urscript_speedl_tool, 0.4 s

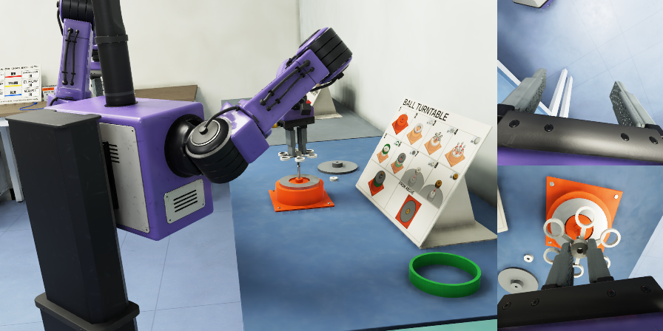R 110 376 1331, 0 100 0, -91 1 -42, 23. L -462 227 1553, 0 100 0, -79 0 62, 94. Base. Camera 1385, -2 30 96, 100 7 0

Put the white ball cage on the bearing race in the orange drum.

speedl(in_tool([-0.001, -0.006, 0.033, 0.00, 0.00, 0.00]), a=5) # right
rq_move(255) # right
speedl(in_tool([0.000, 0.000, 0.000, 0.00, 0.00, 0.00]), a=5) # left
rq_move(0) # left
set_base([0.000, 0.000, 0.000])
